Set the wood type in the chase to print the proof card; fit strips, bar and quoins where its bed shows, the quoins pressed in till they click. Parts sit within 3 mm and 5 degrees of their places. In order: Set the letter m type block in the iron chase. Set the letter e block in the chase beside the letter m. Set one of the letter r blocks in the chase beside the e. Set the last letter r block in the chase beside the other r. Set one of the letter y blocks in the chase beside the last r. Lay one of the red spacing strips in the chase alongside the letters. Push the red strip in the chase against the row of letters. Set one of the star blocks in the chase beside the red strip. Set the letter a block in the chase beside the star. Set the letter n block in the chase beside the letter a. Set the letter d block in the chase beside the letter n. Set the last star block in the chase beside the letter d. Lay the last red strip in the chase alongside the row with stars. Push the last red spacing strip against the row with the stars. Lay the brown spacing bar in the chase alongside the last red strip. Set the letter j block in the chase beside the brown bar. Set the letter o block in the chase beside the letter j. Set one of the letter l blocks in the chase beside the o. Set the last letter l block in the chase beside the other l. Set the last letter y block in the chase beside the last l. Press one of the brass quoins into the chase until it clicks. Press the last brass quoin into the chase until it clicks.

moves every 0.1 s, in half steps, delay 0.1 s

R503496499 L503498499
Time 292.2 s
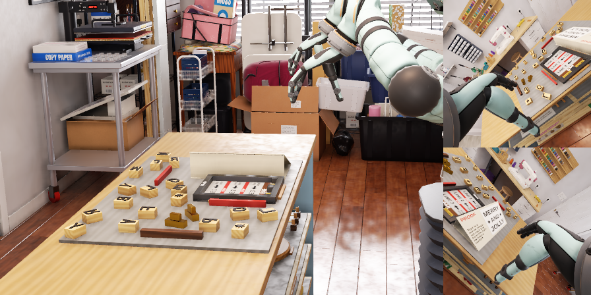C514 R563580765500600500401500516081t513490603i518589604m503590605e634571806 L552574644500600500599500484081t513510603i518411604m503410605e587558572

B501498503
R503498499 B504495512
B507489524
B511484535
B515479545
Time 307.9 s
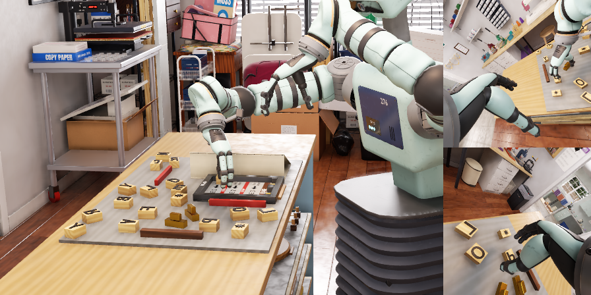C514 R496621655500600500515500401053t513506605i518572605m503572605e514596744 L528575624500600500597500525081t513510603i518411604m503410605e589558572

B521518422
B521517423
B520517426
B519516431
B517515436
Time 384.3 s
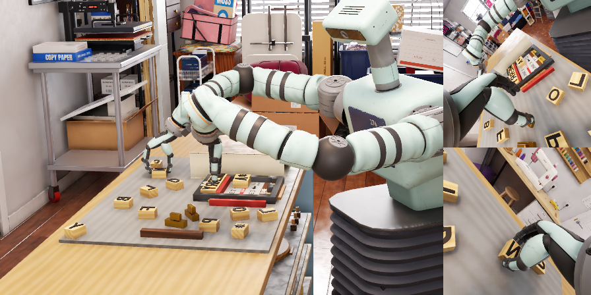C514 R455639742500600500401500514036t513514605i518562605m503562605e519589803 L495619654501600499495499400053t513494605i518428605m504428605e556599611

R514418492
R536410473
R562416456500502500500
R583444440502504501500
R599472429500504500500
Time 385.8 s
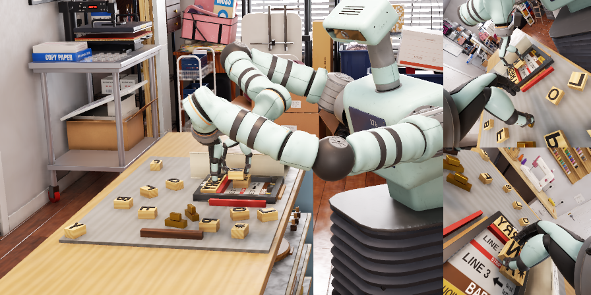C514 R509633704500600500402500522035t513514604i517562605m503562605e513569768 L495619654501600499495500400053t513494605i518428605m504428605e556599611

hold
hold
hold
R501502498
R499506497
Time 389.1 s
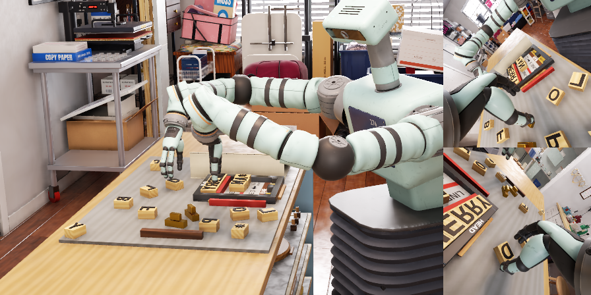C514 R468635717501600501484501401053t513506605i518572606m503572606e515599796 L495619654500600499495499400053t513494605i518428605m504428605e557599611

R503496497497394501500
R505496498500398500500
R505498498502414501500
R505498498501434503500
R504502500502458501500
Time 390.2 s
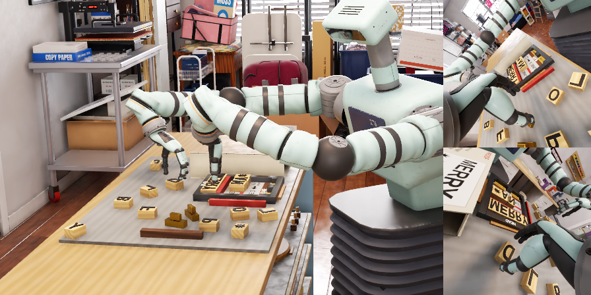C514 R468636717500600500571500430053t513506605i518572606m503572606e508601772 L495619654501600499495499400053t513494605i518428605m504428605e557599611

R505522498
R504520500i500497500m500495500
R502510501t500503500i500496500m500495500
Rt500503500i500496500m500494500
R504498500t500504500i500495500m500494500
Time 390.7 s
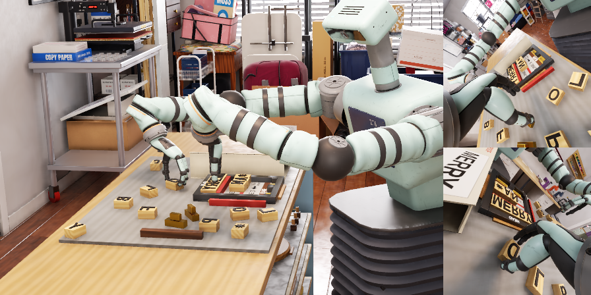C514 R468641717500600500571500429044t513510605i518568606m503566606e508604772 L495619654501600499495499400053t513494605i518428605m504428605e557599611

Ri500495500m500494500
Rt500504500i500494500m500494500
Rt500499500i500493500m500500499
Ri500493499
Rt500504499i500498499m500497499
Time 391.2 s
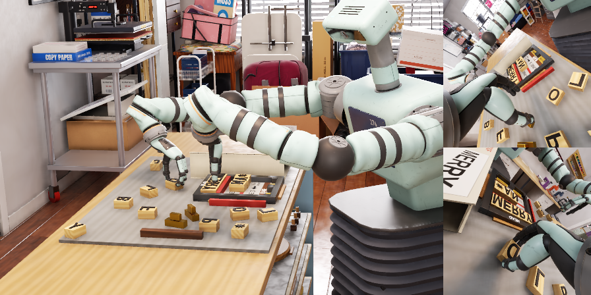C514 R468641717500600500571500429038t513510605i518560606m503561605e508604772 L495619654501600499495499400053t513494605i518428605m504428605e557599611

R504494501t500511499i500497499m500495500
R504482501502504501500t501515498i500495499m500494499
R504468500500512500500i500493499
R504452500500530500500
R504446501500552500500t500512498
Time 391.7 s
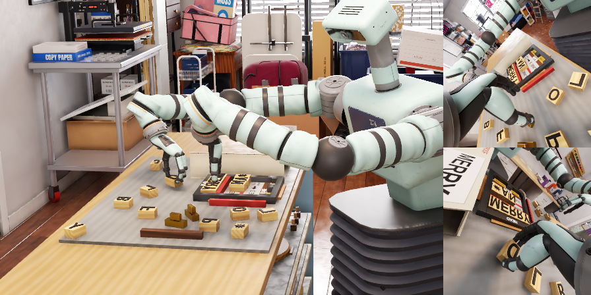C514 R468637717500600500565500424035t513512605i518560606m503560606e509601776 L495619654501600499495500400053t513494605i518428605m504428605e557599611

R504462501500576500500
R502484501500594500500
R502494501499604502500
R502498501499610502500
R504498500497610501500
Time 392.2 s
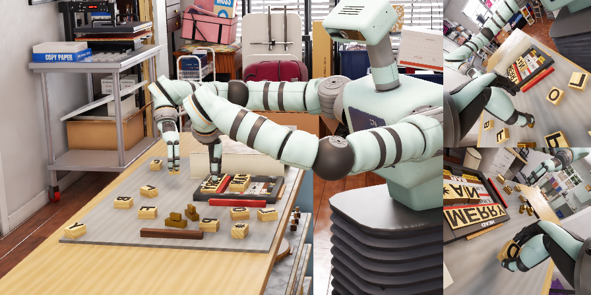C514 R468630717500600502489502401035t513512604i518560606m503560606e515597796 L495619655501600499495499400053t513494605i518428605m504428605e557599611

R508498497497610501500
R527496487500608500500
R549496474500606500500
R578496455498602499500e476454435
R604496442498598499500e470442400
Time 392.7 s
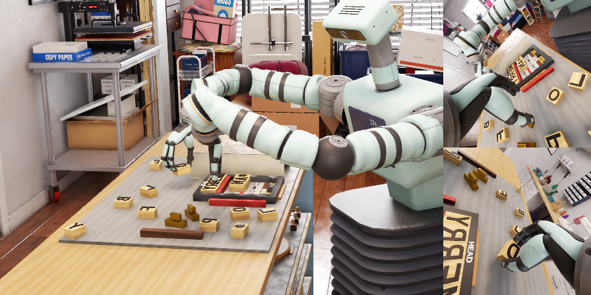C514 R476631713501600500409501458035t513512604i518560606m503560606e515585793 L495619654501600499495499400053t513494605i518428605m504428605e556599611

R620496435502584501500
R626498431502568501500
R603504446502546501500
R571510466502526501500
R539508483503512499500
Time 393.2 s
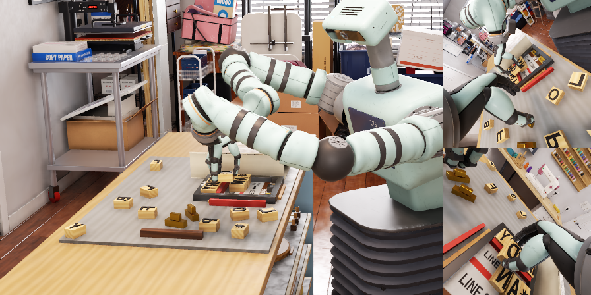C514 R504632697499600499402499518035t513512604i518560606m503560606e513569762 L496619654501600500495500400053t513494605i518428605m504428605e556599611

R515502495
hold
hold
hold
R500502500505496498500
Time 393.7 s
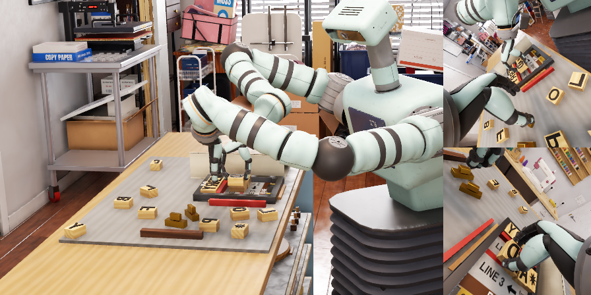C514 R507633696500600500402500522035t513512604i518560606m503560606e513568760 L495619654501600499495499400053t513494605i518428605m504428605e556599611

R497506501510494495500
R499510502508496497500
R500514504
R503518510t501512499m501494498
R504520512
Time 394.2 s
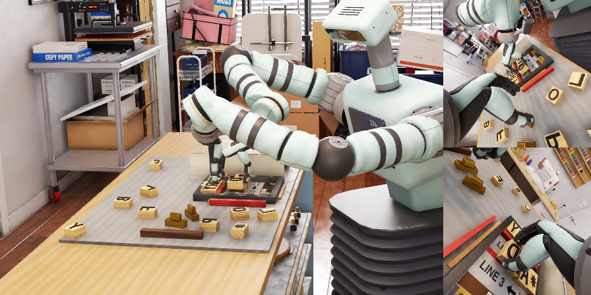C514 R507637696502600505402501519035t513512604i518560606m503560605e513570759 L495619654501600500495500400053t513494605i518428605m504428605e556599611

R505514510
R503506508
R502500505
hold
hold
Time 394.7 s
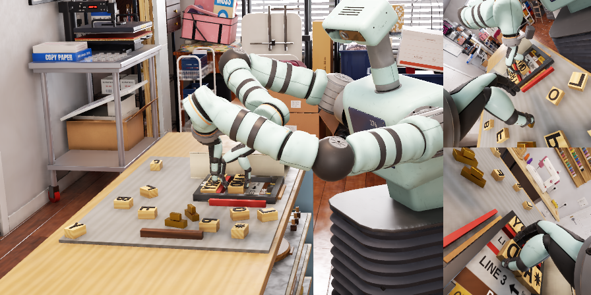C514 R507640698502600505402501519035t514512605i518560606m504559605e512572760 L495619654501600500495500400053t513494605i518428605m504428605e556599611

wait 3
R503498503
hold
R501498503
hold
hold
Rt500507499i499496499m500497499 L504496501500496500500
R503500503t500501500i500499500m500499500 L504496500500490500500
Rt500499500i500501500m500501500 L507498494500474500500
R501496503t500499500i500502500m500502500 L510498487500454500500
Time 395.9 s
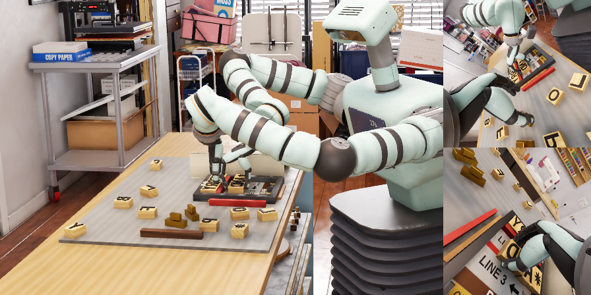C514 R507640699502600505402501519038t514510605i518560606m504560605e512572760 L496619654501600500505500400053t513494605i518428605m504428605e558600608

R501488503t500498500i500503500m500503500 L512496479500432500500
R500472506499496502500t500498500i500503500m500503500 L515496473500412500500
R488442521499482502500t499493500i500510500m500510500 L517498468500400500500
R471418540498468499500t499495500i500510500m500510500e504500594 L519500469500394500500
R452418569497448497500t499499500e513532642 L518506470500390500500
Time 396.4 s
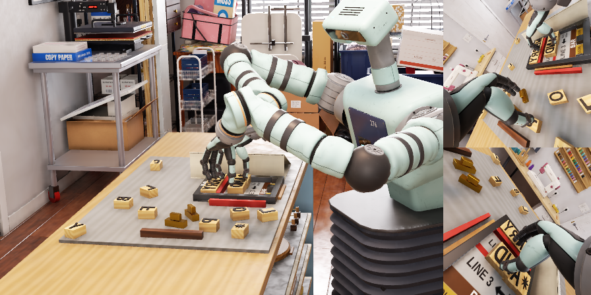C514 R504629703501600505400501506052t514504605i518570606m504569606e513570772 L500619645501600500578499438053t513494605i518428605m504428605e574598592

R436430593498432499500 L515514472500390500500e532472478
R426458607497422501500 L515524472500390500500e514474492
R421482609498418499500 L515530467499390502500e496474505
R421492609498418499500 L515536467500388500500
R423496605497418501500 L516540465500388500500
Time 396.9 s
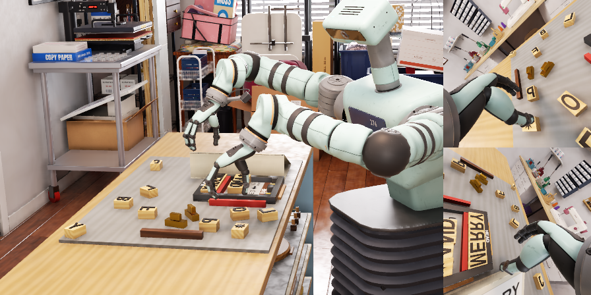C514 R484619730501600503421502438054t513506605i518573606m504572605e527582813 L504627637501600501593499537053t513494605i518428605m504428605e577589590

R421496604497418501500 L515540467498394499500
R422496601497418501500 L514536469498404499500
R434498588497428501500i500499500 L512526475498422499500
R449498570498442499500 L509516482498442499500
R471496542500460500500 L508508490498466499500
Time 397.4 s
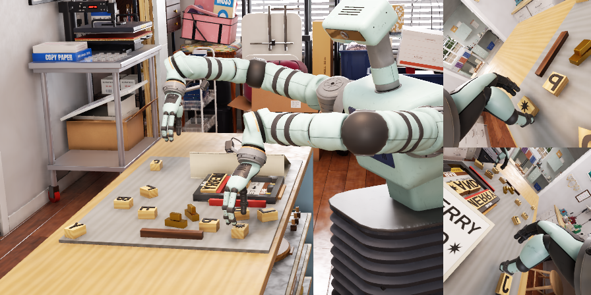C514 R464619756501600499478499403054t513506605i518572606m504572605e528589815 L507636630499600500537500593053t513494605i518428605m504428605e569581599

R488496519502478501500 L507502494498484499500
hold
hold
hold
R503498499
